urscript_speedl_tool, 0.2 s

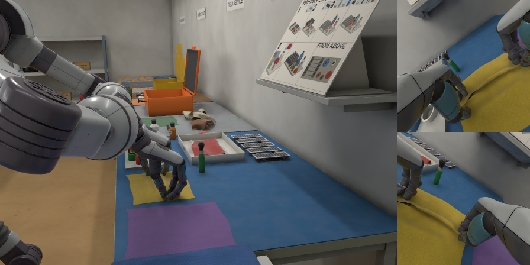R -97 433 1000, 1 100 1, 98 -1 21, 0, tips 21 46 154, 30 64 155, 6 64 155. L -150 434 1190, 1 100 0, -98 1 -20, 26, tips 22 -27 153, 30 -77 155, 6 -71 154. Base. Camera 455, 0 25 97, 100 2 0

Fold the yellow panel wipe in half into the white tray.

speedl(in_tool([0.000, 0.000, 0.000, 0.00, 0.00, 0.00]), a=5) # right
rq_move(255) # right
set_thumb([0.000, 0.000, 0.000]) # right
set_index([0.000, 0.000, 0.000]) # right
set_middle([0.000, 0.000, 0.000]) # right
speedl(in_tool([0.000, 0.000, 0.000, 0.00, 0.00, 0.00]), a=5) # left
rq_move(206) # left
set_thumb([0.000, 0.000, 0.000]) # left
set_index([0.000, 0.000, 0.000]) # left
set_middle([0.000, 0.013, 0.000]) # left
set_base([0.000, 0.000, 0.00])
